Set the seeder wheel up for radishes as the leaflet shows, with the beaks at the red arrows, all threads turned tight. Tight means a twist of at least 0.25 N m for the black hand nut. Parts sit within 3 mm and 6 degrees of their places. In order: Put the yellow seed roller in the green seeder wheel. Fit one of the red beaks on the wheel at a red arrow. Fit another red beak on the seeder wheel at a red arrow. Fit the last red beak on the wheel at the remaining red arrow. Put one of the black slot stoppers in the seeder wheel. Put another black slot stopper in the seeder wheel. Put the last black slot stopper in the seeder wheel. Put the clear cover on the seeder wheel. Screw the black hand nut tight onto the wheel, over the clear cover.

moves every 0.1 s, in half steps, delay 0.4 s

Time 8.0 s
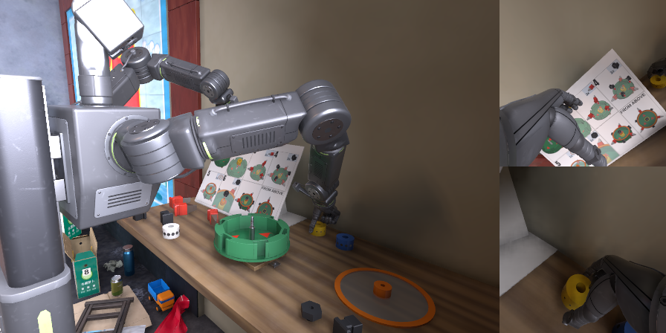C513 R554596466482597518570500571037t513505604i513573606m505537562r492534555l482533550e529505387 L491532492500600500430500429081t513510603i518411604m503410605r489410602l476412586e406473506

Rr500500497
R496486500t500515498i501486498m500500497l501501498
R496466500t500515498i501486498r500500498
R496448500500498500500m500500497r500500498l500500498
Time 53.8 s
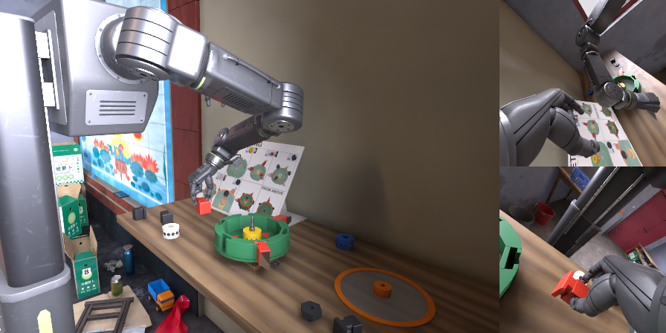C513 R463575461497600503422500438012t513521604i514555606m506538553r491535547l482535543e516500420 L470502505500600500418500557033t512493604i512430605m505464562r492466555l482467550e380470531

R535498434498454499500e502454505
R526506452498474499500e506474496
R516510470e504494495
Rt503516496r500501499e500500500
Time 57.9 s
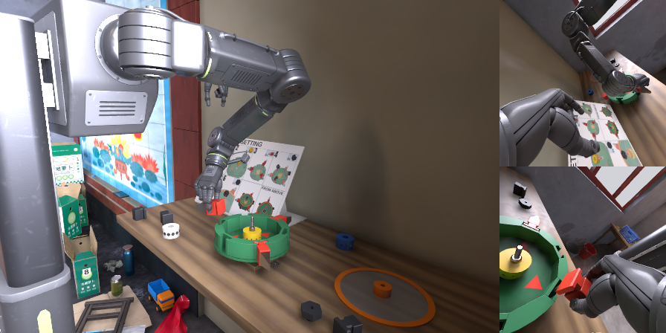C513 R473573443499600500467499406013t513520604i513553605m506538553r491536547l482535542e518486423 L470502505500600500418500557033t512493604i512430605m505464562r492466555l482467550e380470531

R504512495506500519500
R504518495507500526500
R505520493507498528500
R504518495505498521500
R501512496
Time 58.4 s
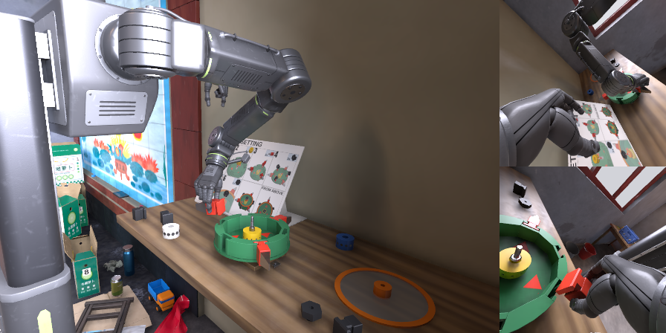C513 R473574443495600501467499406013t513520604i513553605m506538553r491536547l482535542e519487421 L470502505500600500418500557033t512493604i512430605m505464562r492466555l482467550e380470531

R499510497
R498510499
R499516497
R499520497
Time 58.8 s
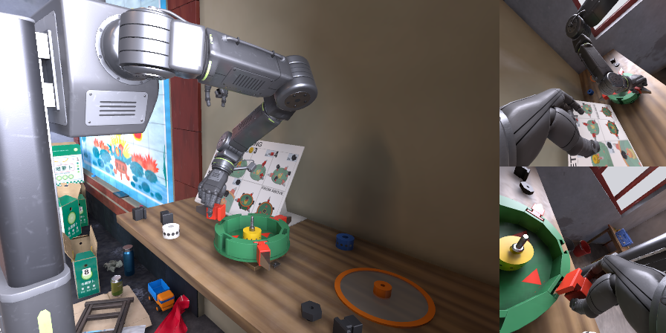C513 R473577443482598503468498405013t513520604i513553605m506538553r491536547l482535542e521491417 L470502505500600500418500557033t512493604i512430605m505464562r492466555l482467550e380470531

hold
hold
hold
hold
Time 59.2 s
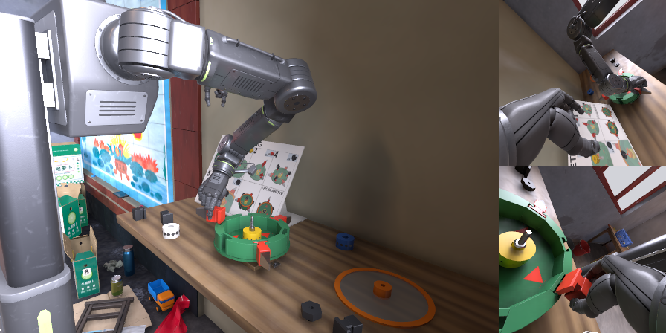C513 R473579443482598503468497405013t513520604i513553605m506538553r491536547l482535542e520493417 L470502505500600500418500557033t512493604i512430605m505464562r492466555l482467550e380470531

R499510497
R500522500e493510508
R500532500501500498500
R498536499500500496500
R498534499500500494500
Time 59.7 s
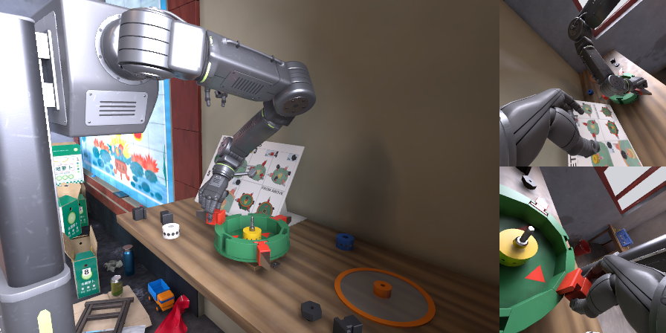C513 R473580443482598504468498405013t513520604i513553605m506538553r491536547l482535542e520493417 L470502505500600500418500557033t512493604i512430605m505464562r492466555l482467550e380470531

R499530497500500494500
R499520497500500496500
R499512497
hold
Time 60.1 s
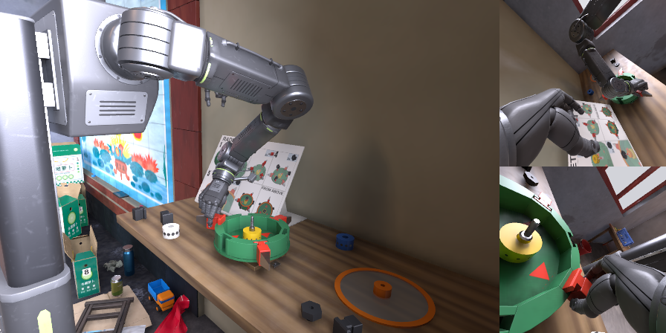C513 R473585443483599503468498405013t513520604i513553605m506538553r491536547l482535542e518496419 L470502505500600500418500557033t512493604i512430605m505464562r492466555l482467550e380470531

hold
hold
R499484497
R499468497
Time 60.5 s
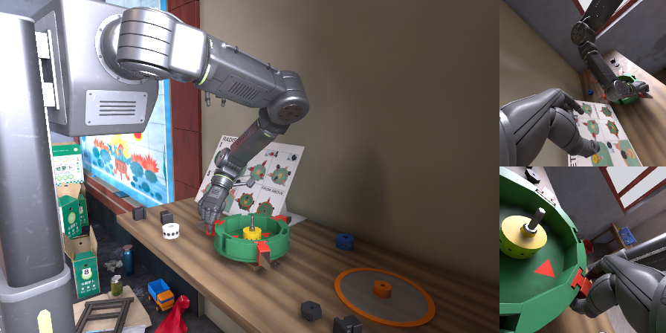C513 R473589443485599503468498405013t513520604i513553605m506538553r491536547l482535542e517498420 L470502505500600500418500557033t512493604i512430605m505464562r492466555l482467550e380470531

R501452498e512466496
R499446497e512462496
R499448497e510466497
R499452497e508472496
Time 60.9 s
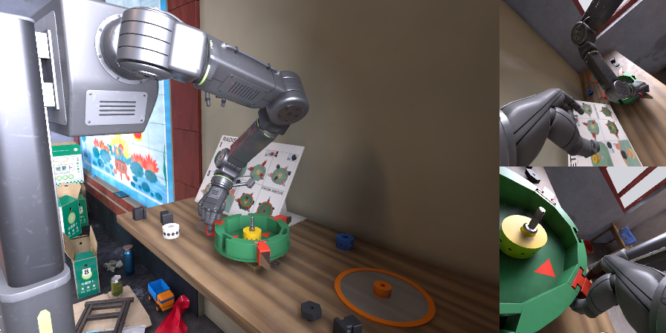C513 R473588443486599503468498405013t513520604i513553605m506538553r491536547l482535542e518497419 L470502505500600500418500557033t512493604i512430605m505464562r492466555l482467550e380470531

R501464498
R499478497
hold
hold
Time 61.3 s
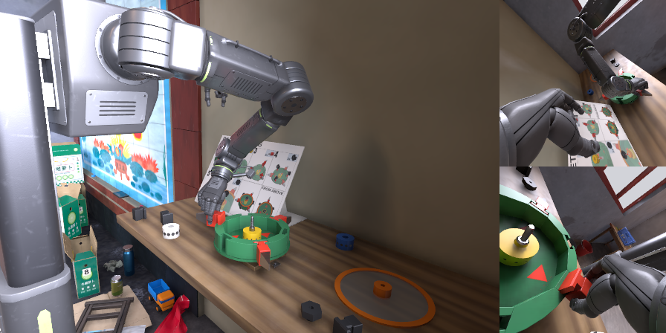C513 R473580443486599503468498405013t513520604i513553605m506538553r491536547l482535542e520491418 L470502505500600500418500557033t512493604i512430605m505464562r492466555l482467550e380470531

hold
hold
R501502498500502504500
R501506496502502507500
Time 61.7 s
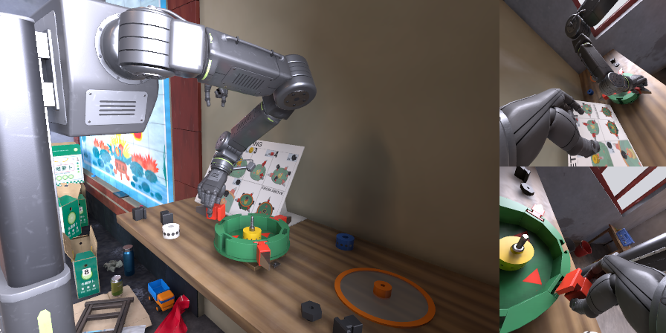C513 R473576443486599503468498405013t513520604i513553605m506538553r491536547l482535542e520490418 L470502505500600500418500557033t512493604i512430605m505464562r492466555l482467550e380470531

R501510496502502507500
R501512496
R501516498
R499518497
R499516497
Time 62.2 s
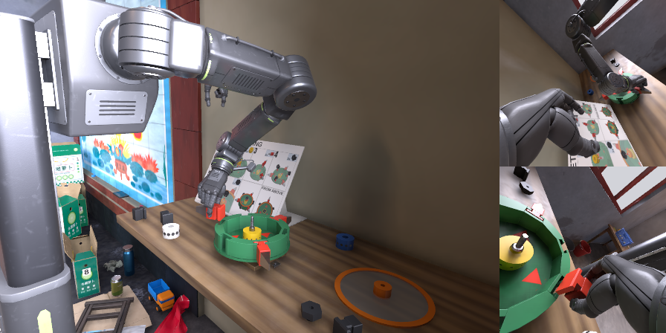C513 R473577443483599503467498406013t513520604i513553605m506538553r491536547l482535542e521491417 L470502505500600500418500557033t512493604i512430605m505464562r492466555l482467550e380470531

hold
hold
hold
hold
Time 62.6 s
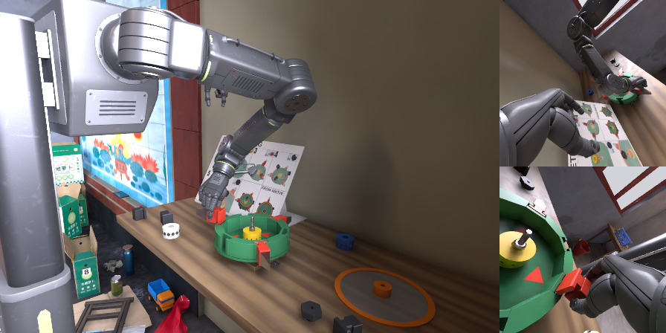C513 R473579443482598504467497406013t513520604i513553605m506538553r491536547l482535542e520493417 L470502505500600500418500557033t512493604i512430605m505464562r492466555l482467550e380470531

R498508499
R496518499500498500500
R496530499499498497500
R497534497500498496500
R499534497500500496500e485518518
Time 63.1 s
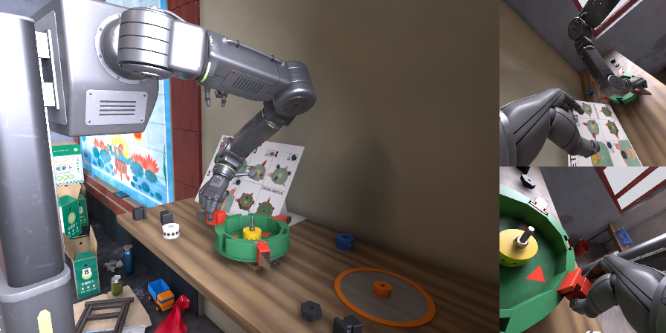C513 R473580443482598504467498406013t513520604i513553605m506538553r491536547l482535542e520493417 L470502505500600500418500557033t512493604i512430605m505464562r492466555l482467550e380470531

R499528497500500496500e489512513
R499520497
R499512497
hold
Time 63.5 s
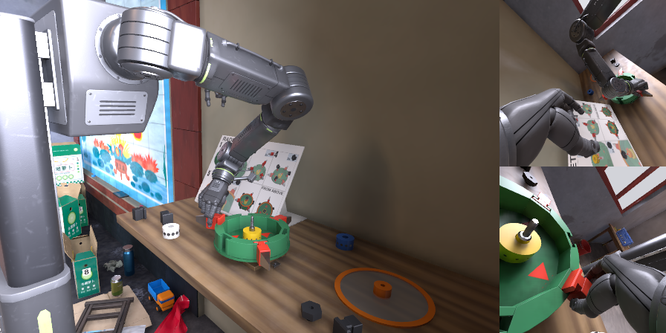C513 R473585443483599503468497405013t513520604i513553605m506538553r491536547l482535542e518497418 L470502505500600500418500557033t512493604i512430605m505464562r492466555l482467550e380470531

hold
Rt503517496
hold
hold
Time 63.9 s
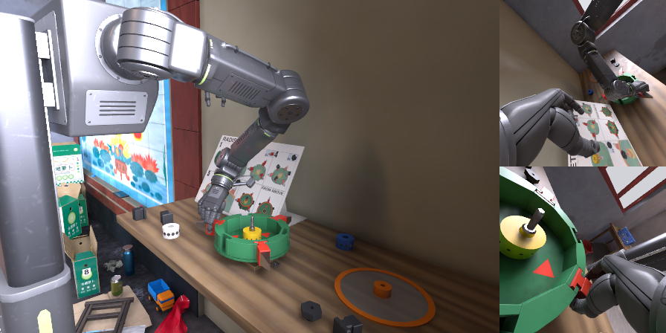C513 R473588443485599503468497405013t513520604i513553605m506538553r491536547l482535542e517498420 L470502505500600500418500557033t512493604i512430605m505464562r492466555l482467550e380470531

Rt501509498i501492498
Rt499500500i500499500
Rt500499500i500501500
Rt500499500i500501500
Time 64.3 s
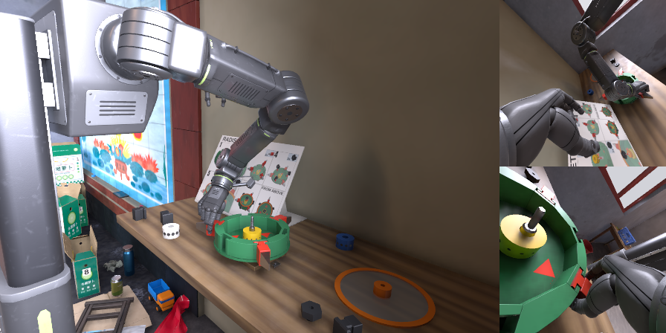C513 R473588443485599503468498405016t513518605i513555605m506538553r491536547l482535542e517498420 L470502505500600500418500557033t512493604i512430605m505464562r492466555l482467550e380470531

Rt500498500i500502500
Rt500498500i500503500
Rt500492500i500510500m500499503r500499503l500499503
Rt500492500i500512500m500500505
Rt500495500m500500505r500499506l501498505
Rt500498500m499500505r500500504l500499502
Rm499500504r500500502l500500501
Rm500499504r500500502l500500501
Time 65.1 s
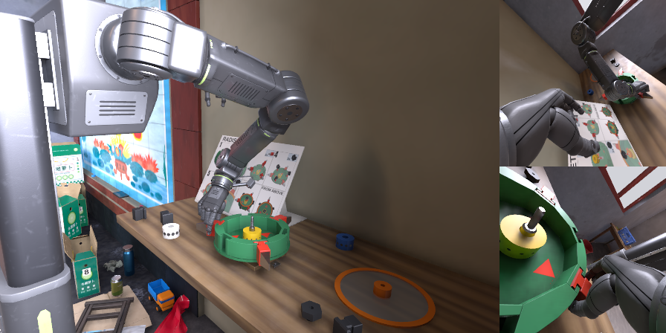C513 R473589443485599503468498405023t513513605i513562606m506537554r491535548l482535544e517498420 L470502505500600500418500557033t512493604i512430605m505464562r492466555l482467550e380470531

R499488497m500500502l500500502
R499466497m500500502
R486448510500504500500r500500501
R466438528500510500500l501500501
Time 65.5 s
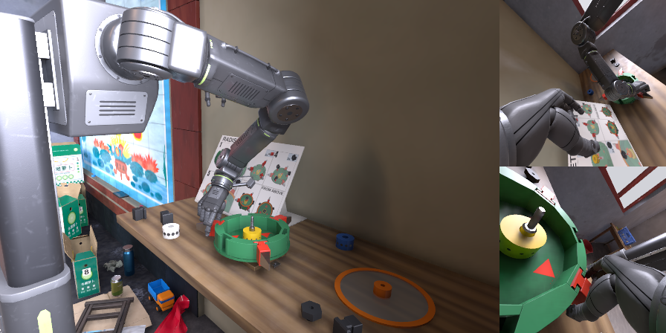C513 R473588443485599503468498405030t513510605i513568605m505537560r491535553l482533547e517498420 L470502505500600500418500557033t512493604i512430605m505464562r492466555l482467550e380470531

R440450552501520503500e480486535
R416472575501530503500r500499501e464504551
R400494591503538503500l500500501e451524556
R391506596503544503500e442534557
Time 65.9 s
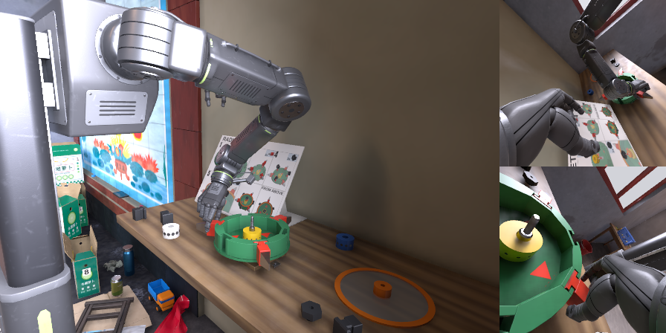C513 R472583444485599503467498406030t513510605i513568605m505537562r491535554l481533549e518494420 L470502505500600500418500557033t512493604i512430605m505464562r492466555l482467550e380470531

R389510597505548504500e439536554
R387512597506550502500e436534551
R390512595507548503500
R394512590506544502500e430550538
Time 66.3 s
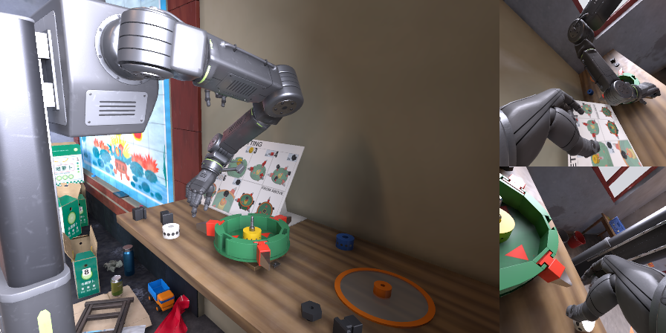C513 R459579456485599506452498412030t513510605i513568605m505537563r492534555l482533550e511496428 L470502505500600500418500557033t512493604i512430605m505464562r492466555l482467550e380470531

R408510581506536502500e435558525
R425508564506528502500e443558515
R447506544504518501500e457544505
R467504526504512501500e470534501
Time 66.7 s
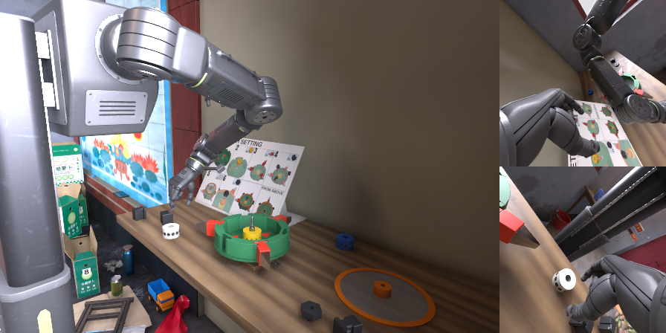C513 R441581472486598512430499428030t513510605i513568605m505537563r492534556l482533550e500503437 L470502505500600500418500557033t512493604i512430605m505464562r492466555l482467550e380470531

R484502513e484522498
Re493514497
hold
hold
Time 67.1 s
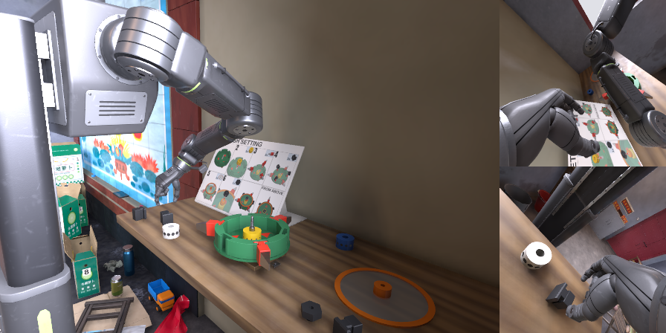C513 R429582483487598515421499439030t513510605i513568605m505537563r492534556l482533550e492510439 L470502505500600500418500557033t512493604i512430605m505464562r492466555l482467550e380470531

hold
R499514497e491518495
R501530498e483534489
R501544498e473548486
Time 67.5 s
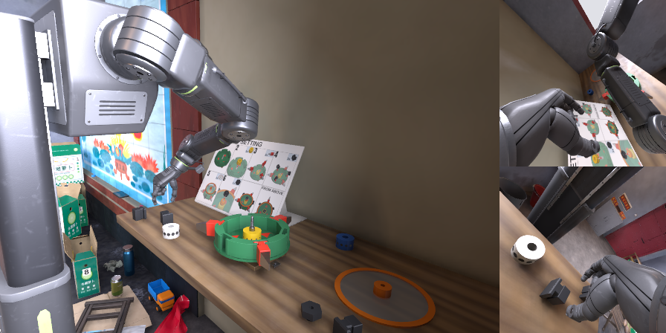C513 R428583484488598517419500441030t513510605i513568605m505537563r492534556l482533550e491512438 L470502505500600500418500557033t512493604i512430605m505464562r492466555l482467550e380470531

R501552498e470550484
R501548498e471546485
R499540497e474536488
R500524496
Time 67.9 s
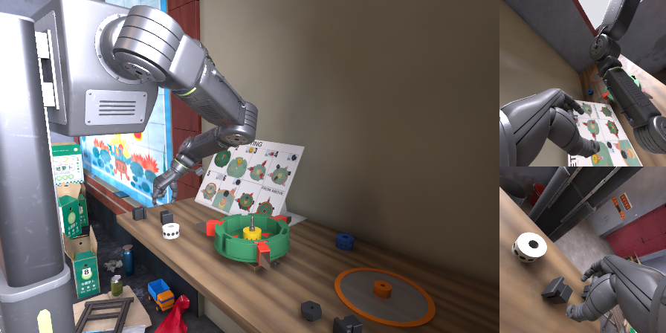C513 R428586485487598517419500441030t513510605i513568605m505537563r492534556l482533550e489516437 L470502505500600500418500557033t512493604i512430605m505464562r492466555l482467550e380470531

hold
hold
R501500498
hold
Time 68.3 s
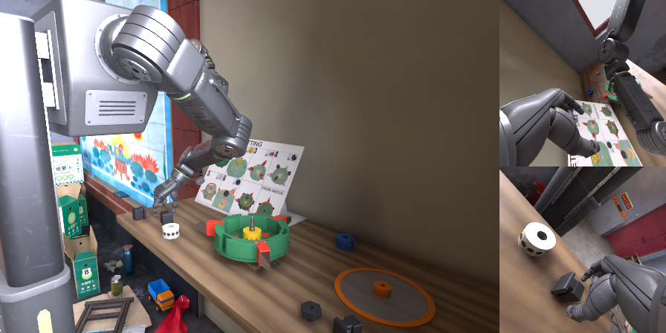C513 R428593485487598517419499441030t513510605i513568605m505537563r492534556l482533550e485522435 L470502505500600500418500557033t512493604i512430605m505464562r492466555l482467550e380470531

hold
Rt500506500i500495500
Rt500511500i500489500
Rt500512500i500488500
Rt500511500i500489500
Rt500504500i500494500
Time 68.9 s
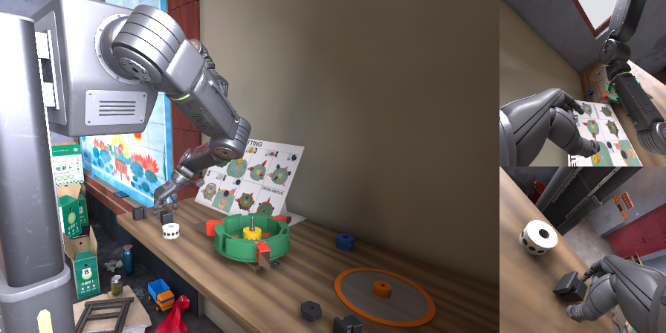C513 R428594485487598517419500441029t513511605i513567606m505537563r492534556l482533550e485523435 L470502505500600500418500557033t512493604i512430605m505464562r492466555l482467550e380470531

Rt500501499i500496499
Rt501508498i502491497m500500498r500500499l501500499
Rt501514496i502486495m500500497r500500497l501500498
R499488497t501516495i502485495
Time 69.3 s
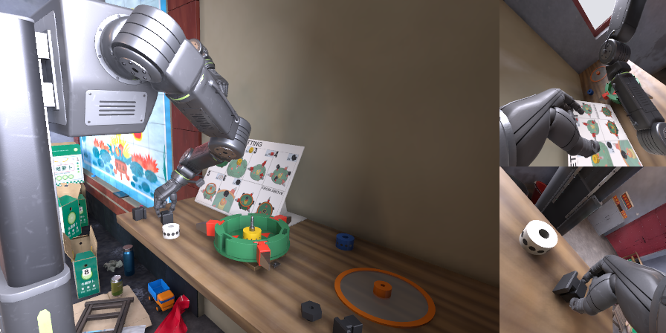C513 R428594485487598517419500441013t513521605i513557606m505537563r492534556l482533550e485523435 L470502505500600500418500557033t512493604i512430605m505464562r492466555l482467550e380470531

R499466497t502517495m500500497l500500498e510500495
R511442493500502500500r500500498l500500498e531492486
R533420487500506500500m500500497r500500498e559474479
R567420476502512501500r500500498l501500498e589462463
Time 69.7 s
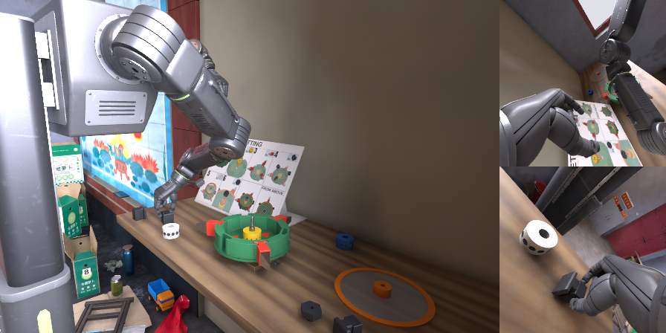C513 R428594485487598517419500441012t513521604i513555605m505537560r492534553l482533548e485523435 L470502505500600500418500557033t512493604i512430605m505464562r492466555l482467550e380470531

R599432462502518501500
R624450453502522501500m500500498r500500498l500500498
R637462449502526501500
R642470446502528501500
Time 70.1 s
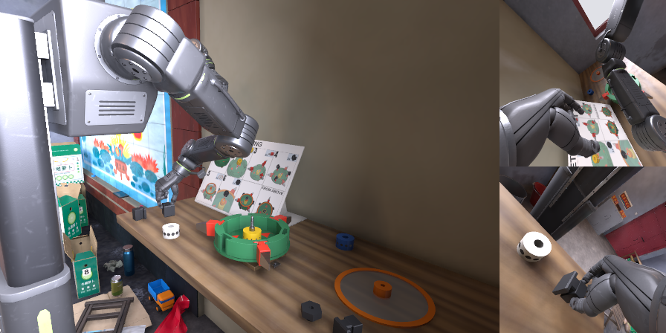C513 R432583483488598518418500443012t513521604i513555605m505537557r492533551l482533546e494519432 L470502505500600499418501557033t512493604i512430605m505464562r492466555l482467550e380470531

R644474447501530503500t501516495m500500498r500501498l500501499e583470392
R644476447501530503500
R644474447502530501500
R639476449502528501500
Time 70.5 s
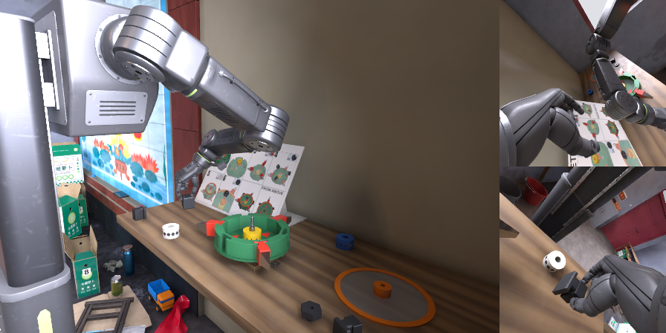C513 R453576476490597521411501455012t513521604i513555605m505537555r492533549l482533544e511515417 L470502505500600500418500557033t512493604i512430605m505464562r492466555l482467550e380470531

R633482452500524500500
R614490457500518500500t501516496i503485495m500501499r500501499l500501499
R589500467e515484454
R560508476500506500500e507492475
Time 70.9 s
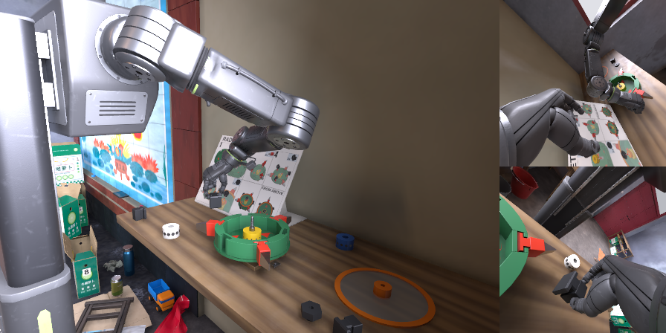C513 R477572468493597523404500471012t513522604i513555605m505537553r492534548l482534544e522510399 L470502505500600500418500557033t512493604i512430605m505464562r492466555l482467550e380470531

R533510487e504496491
R513508494r499501500
hold
R501502498
